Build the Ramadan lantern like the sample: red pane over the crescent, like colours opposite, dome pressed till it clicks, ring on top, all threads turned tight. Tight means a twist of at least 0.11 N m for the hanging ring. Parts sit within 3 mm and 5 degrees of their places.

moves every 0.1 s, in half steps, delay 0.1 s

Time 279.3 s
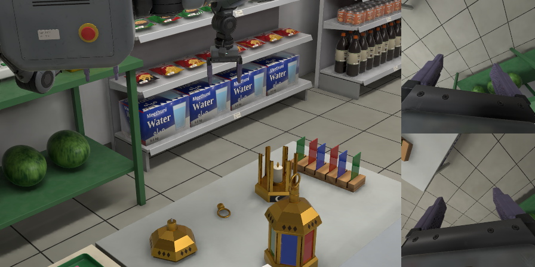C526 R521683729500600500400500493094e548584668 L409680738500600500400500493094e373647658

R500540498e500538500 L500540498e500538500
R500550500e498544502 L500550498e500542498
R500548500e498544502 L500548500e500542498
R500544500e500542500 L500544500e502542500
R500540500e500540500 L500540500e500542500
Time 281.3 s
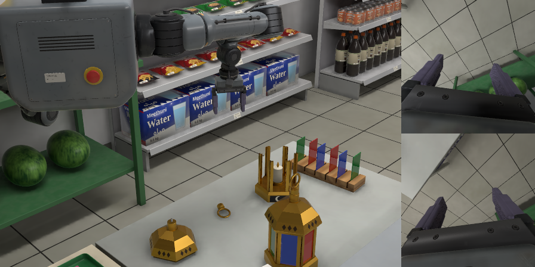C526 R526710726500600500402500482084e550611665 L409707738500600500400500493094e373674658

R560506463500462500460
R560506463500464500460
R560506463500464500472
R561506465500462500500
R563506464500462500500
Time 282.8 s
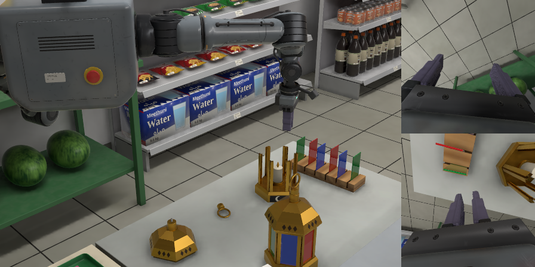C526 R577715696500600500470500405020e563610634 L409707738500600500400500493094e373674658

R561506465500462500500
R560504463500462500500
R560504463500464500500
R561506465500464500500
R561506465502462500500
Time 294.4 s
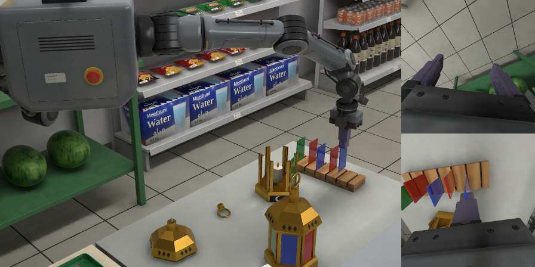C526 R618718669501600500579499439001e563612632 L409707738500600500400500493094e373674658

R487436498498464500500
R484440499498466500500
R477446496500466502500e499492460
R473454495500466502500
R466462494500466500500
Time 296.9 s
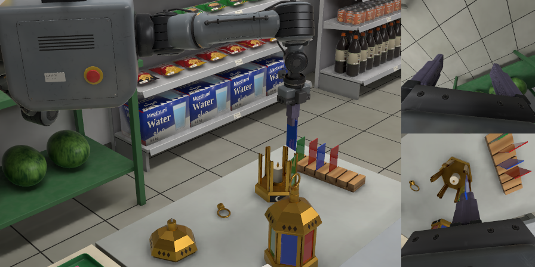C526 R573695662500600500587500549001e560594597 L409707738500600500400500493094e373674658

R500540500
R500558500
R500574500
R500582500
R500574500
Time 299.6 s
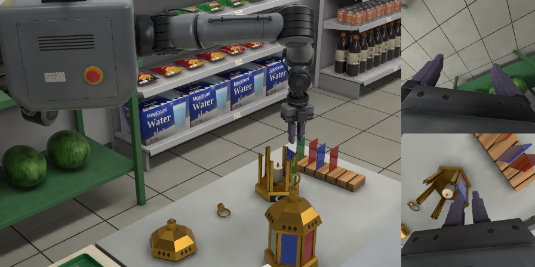C526 R578711664500600500598500520019e562599605 L409707738500600500400500493094e373674658

R544508520500534500500
R546510518500534500500
R544512520500534500500
R544512518500534500500
R546510518500536500500
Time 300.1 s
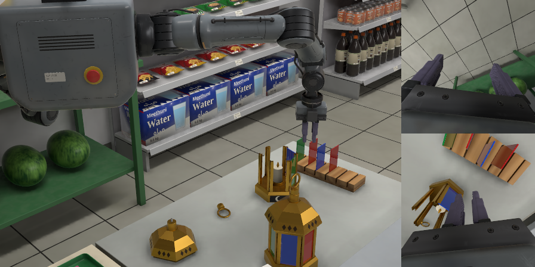C526 R590713669500600500599500487019e564602612 L409707738500600500400500493094e373674658

R546510518500536498500
R544512520500534498500
R544512520500534500500
R546510520500534500500
R546510520500534500500
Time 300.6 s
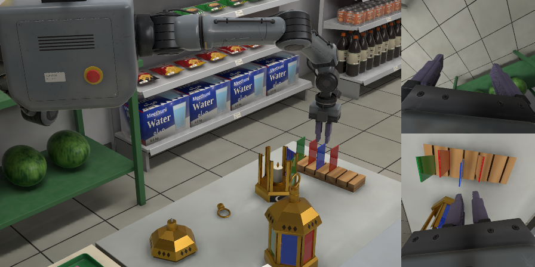C526 R602716675499600500589500455019e564607624 L409707738500600500400500493094e373674658

R542512519500532498500
R537510516500528498500
R529506513502522500500
R520504509502514500500
R511502502500506498500
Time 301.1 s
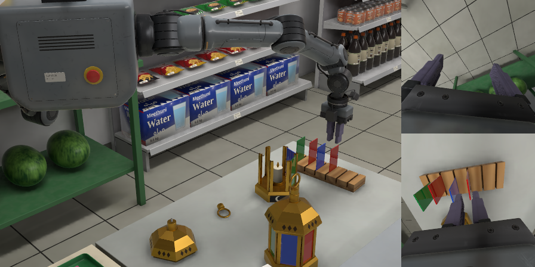C526 R612719679499600501575501433019e562613636 L409707738500600500400500493094e373674658

hold
R500500500500500500500
hold
hold
R500524500
R498548500
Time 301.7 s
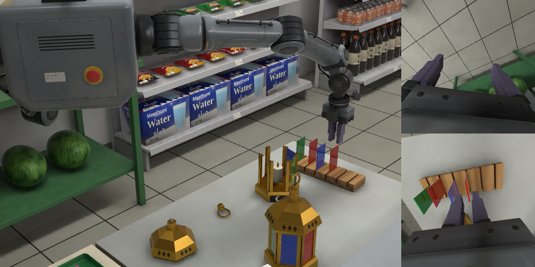C526 R613719679500600500573500432019e562613637 L409707738500600500400500493094e373674658

R496554501
R500544500
R502526500
hold
hold
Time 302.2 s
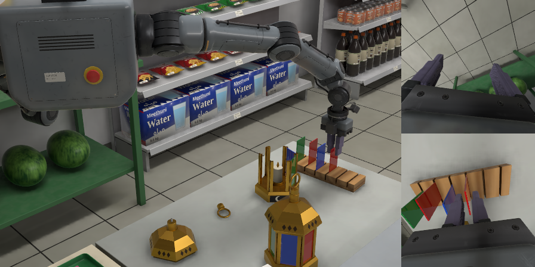C526 R613730679500600500573500432019e560620643 L409707738500600500400500493094e373674658

R500498500500500500480
hold
hold
hold
hold
hold
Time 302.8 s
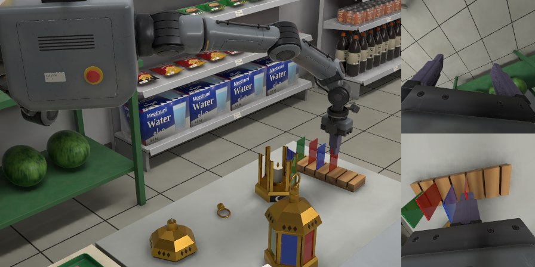C526 R613730679500600500573500432001e560620642 L409707738500600500400500493094e373674658

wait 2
R500468500500502500500
R498434500500504500500
R496412499500514500500
R487404496500526500500
R475404494498534502500
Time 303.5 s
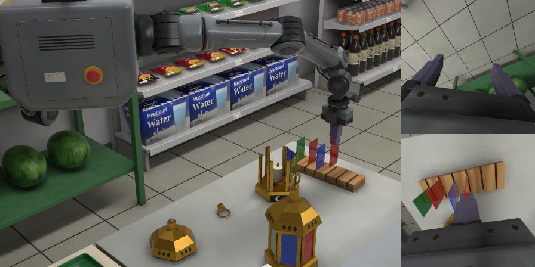C526 R613718679500600500570500428001e562612636 L409707738500600500400500493094e373674658

R464410492498536502500e507474440
R450424491500536500500e506482432
R437440487500536500500
R420460484500536502500e497478438
R409476482498536502500e494466446
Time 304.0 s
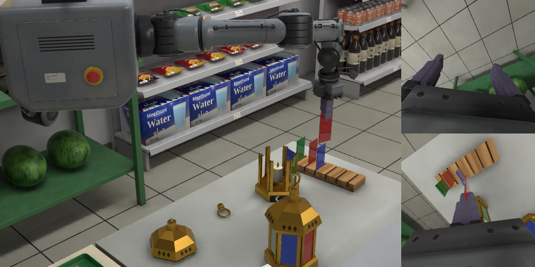C526 R601695677501600501543500410001e564605617 L409707738500600500400500493094e373674658

R401490479498534502500e493460452
R396500478500532502500e491460461
R397502480500532502500e491460471
R401504481498530502500e494478477
R422502486500524502500e496496478
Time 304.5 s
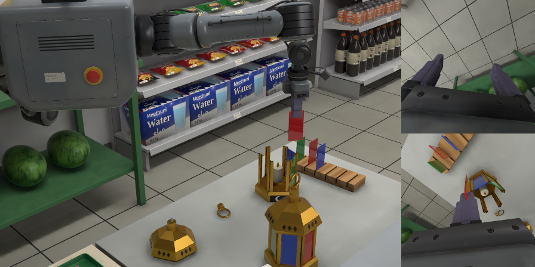C526 R575692671501600500512500401001e562595605 L409707738500600500400500493094e373674658

R445502490500518502500e497500486
R472502493e499500494
Re500498498
R498500502
hold
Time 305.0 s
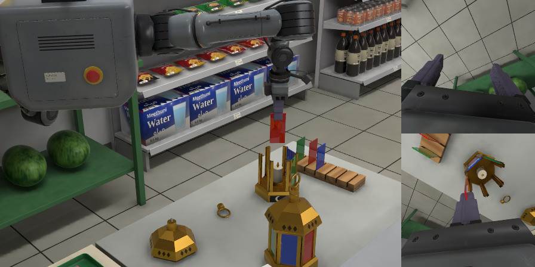C526 R562692669500600500498500400001e561594601 L409707738500600500400500493094e373674658

R500502500
R500510500
R498518500
R498522500
R500528500
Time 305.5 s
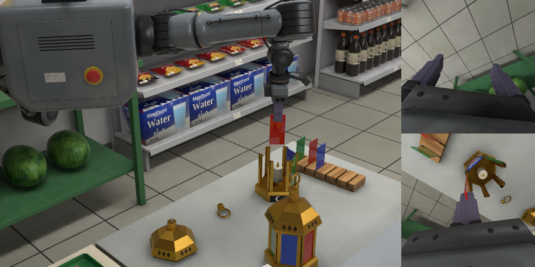C526 R562694669500600500499500400001e561594602 L409707738500600500400500493094e373674658

R500542500
R500558500
R500574500
R500582500
R500574500
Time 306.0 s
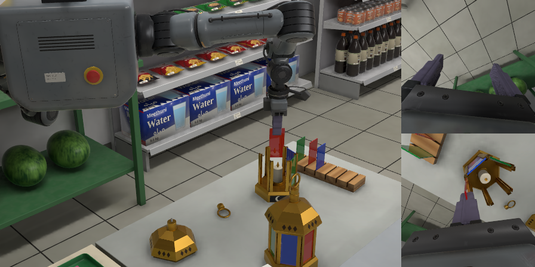C526 R562708669500600500499500400001e563597608 L409707738500600500400500493094e373674658

R500560500
R500540500
R500524500
R500510500
R500504500
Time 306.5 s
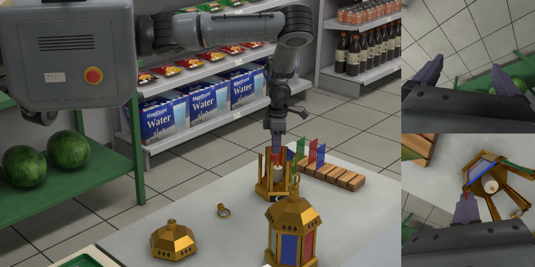C526 R562723669500600500499500400001e564601616 L409707738500600500400500493094e373674658

hold
hold
R500502498500500500518
hold
hold
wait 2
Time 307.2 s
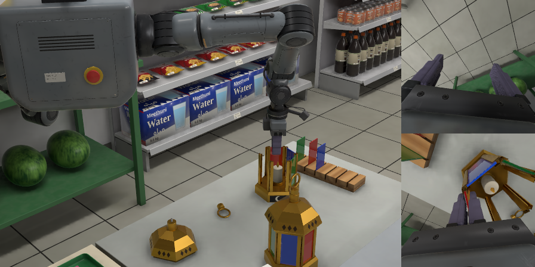C526 R562724669500600500499500400017e564601616 L409707738500600500400500493094e373674658

R500498502
R500484502500498500500
R500458502
R504444501500490500500e497486470
R515448503500476500500e497490472
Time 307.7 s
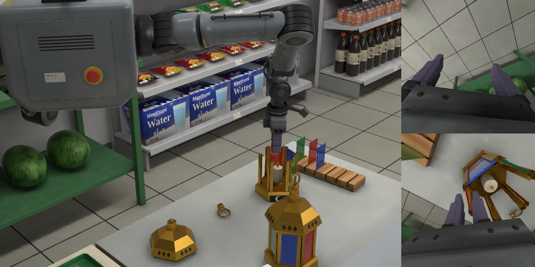C526 R561719669500600500500500400019e564600614 L409707738500600500400500493094e373674658

R528464509500468500500
R544484516500466500500
R555500521500466500500
R563510523500468500500
R567516524500466500500
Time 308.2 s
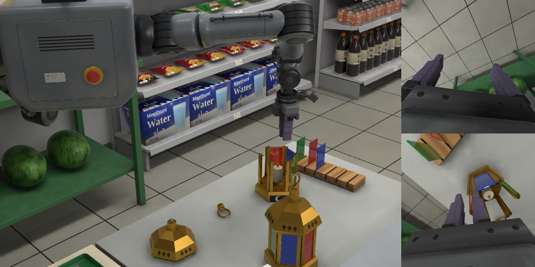C526 R571711672500600500527500404019e563599612 L409707738500600500400500493094e373674658

R567516524500466498500
R567516524500466498500
R567516522500466500500
R565516525500468500500
R565516523500468498500
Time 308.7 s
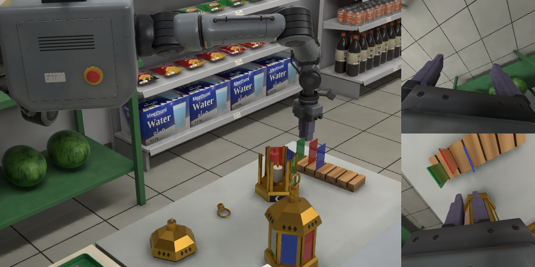C526 R589716679500600500557500418019e564604623 L409707738500600500400500493094e373674658

R555512521502472498500
R539508515502480500500
R523506506500488500500
R509502502
hold
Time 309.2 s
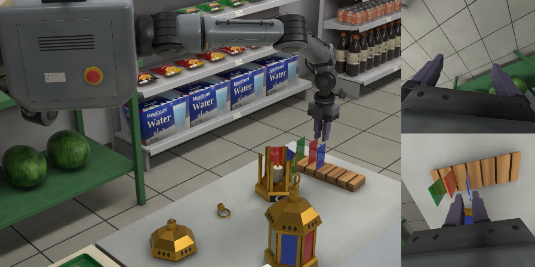C526 R602719684500600500573500432019e563611633 L409707738500600500400500493094e373674658

hold
hold
R502524498
R502548498
R498554500
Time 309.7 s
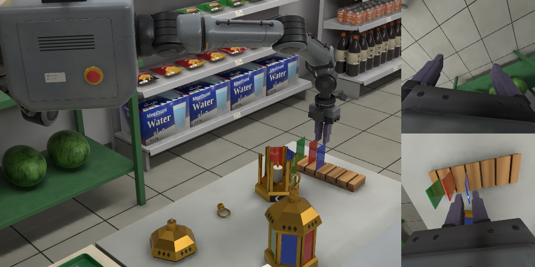C526 R603722683500600500574500432019e563612634 L409707738500600500400500493094e373674658

R500544500
R502526500
hold
hold
R500498500500500498480
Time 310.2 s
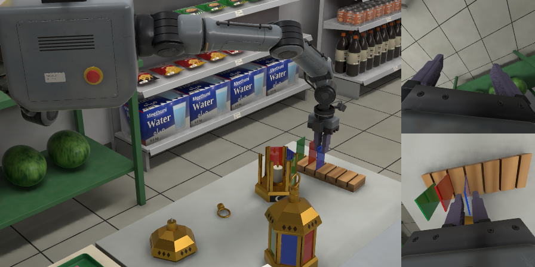C526 R603730683500600500574500432019e561617638 L409707738500600500400500493094e373674658

hold
hold
hold
hold
hold
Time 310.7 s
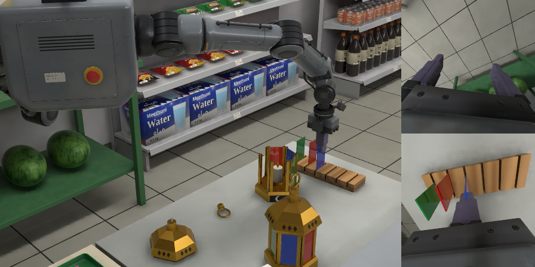C526 R603730683501600500574499432001e561617638 L409707738500600500400500493094e373674658

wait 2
R500470500
R500440500500498500500
R497422496500484500500
R491418494500470500500
R484422491500466502500
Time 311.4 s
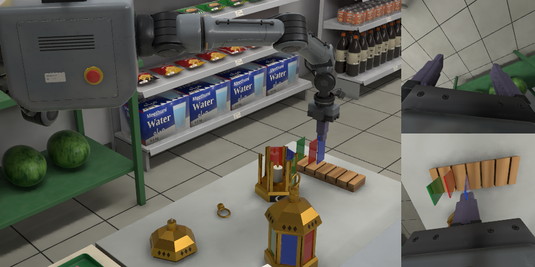C526 R602717683501600500579499439001e563611632 L409707738500600500400500493094e373674658

R481426487498466502500
R477434484498466500500e504472455
R470442481500466500500e501476449
R463454476500466502500
R456462471498466502500
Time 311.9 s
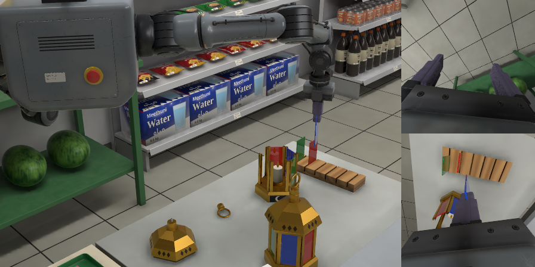C526 R595698679501600501595499468001e564601619 L409707738500600500400500493094e373674658

R450470469498466500500
R445478465500466500500
R438488461500466502500
R433496457500466502500e488482445
R431500454500466502500
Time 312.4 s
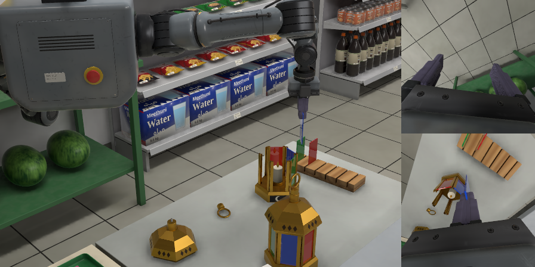C526 R580692669501600500600499500001e562594605 L409707738500600500400500493094e373674658

R429502454500466502500
R429502454498466500500
R429502454498466500500
R429502454500466502500
R433502457500468502500e483488462
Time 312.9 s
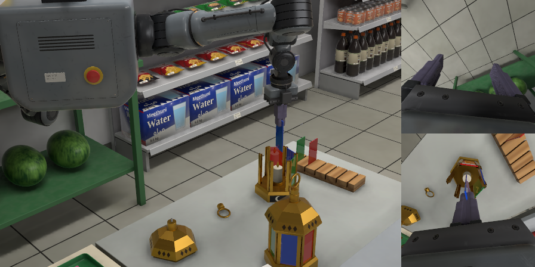C526 R560692656501600500594499533001e558588593 L409707738500600500400500493094e373674658

R449500467500474500500
R465500478500482500500
R484500489
R495500497
R500500500
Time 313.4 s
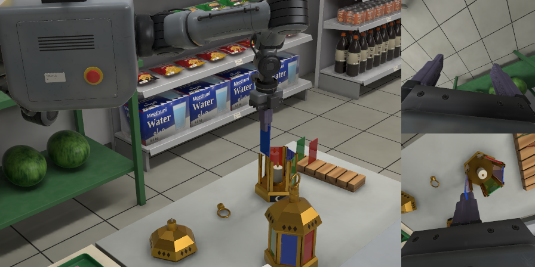C526 R550692649501600500587499549001e554585586 L409707738500600500400500493094e373674658

hold
hold
R502508500
R502516500
R502522500
R500528500
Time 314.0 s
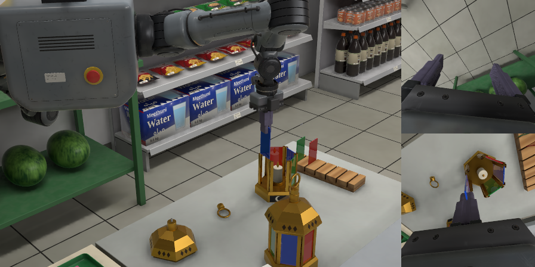C526 R550695649500600500587500549001e555586587 L409707738500600500400500493094e373674658

R500542502
R500558500
R498574500e518530533
R500582500e519536537
R500574500
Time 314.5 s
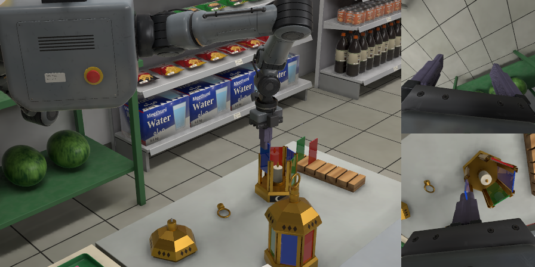C526 R550711649500600500587500549001e558590593 L409707738500600500400500493094e373674658

R500560500
R500542500
R500524500
R500510500
hold
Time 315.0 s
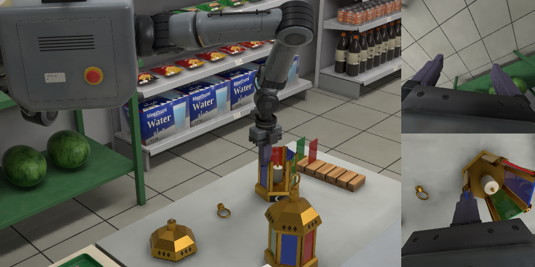C526 R550723649500600500587500549001e562596602 L409707738500600500400500493094e373674658

hold
R500502500500500500518
hold
hold
hold
hold
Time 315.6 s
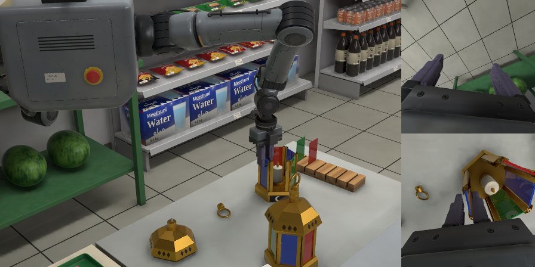C526 R550723649500600500587500549019e562596602 L409707738500600500400500493094e373674658

hold
R500482500
R500452500500504500500
R505440503500516500500e487482464
R515448514500528500500e491492471
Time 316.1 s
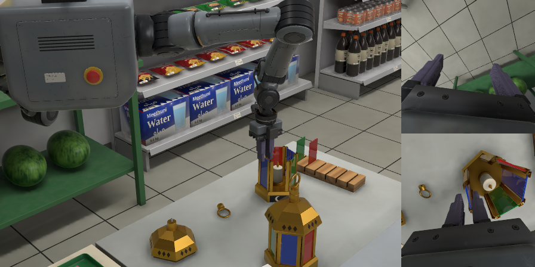C526 R550717649500600501589499546019e561594599 L409707738500600500400500493094e373674658

R527464526500536500500e498502490
R539486538500538500500
R549502546498538500500
R552508551498538500500
R554510551500536500500
